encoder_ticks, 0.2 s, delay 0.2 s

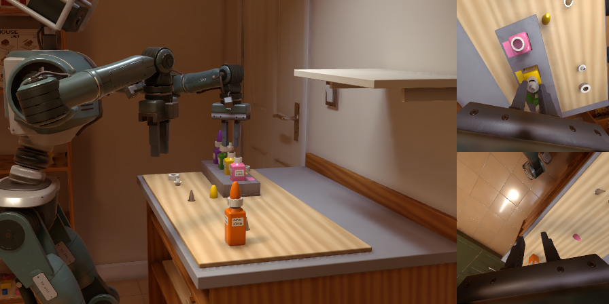R joints 91 83 -74 125 -80 103 -109, 333 -346 1063, 1 0 -100, 45 89 1, 33. L joints 84 15 -75 71 -100 100 -60, 543 65 1008, 0 -1 -100, -91 41 0, 23. Torso joints 416. Base. Camera 358 -1782 1320, 9 98 -18, 100 -10 0
3082,2988,1204,3473,1136,3222,805,33,3002,2223,1197,2854,910,3191,1360,23,416,0,0,2048

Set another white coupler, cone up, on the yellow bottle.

3082,2988,1204,3473,1136,3222,805,33,2992,2225,1192,2850,903,3180,1353,18,416,0,0,2048
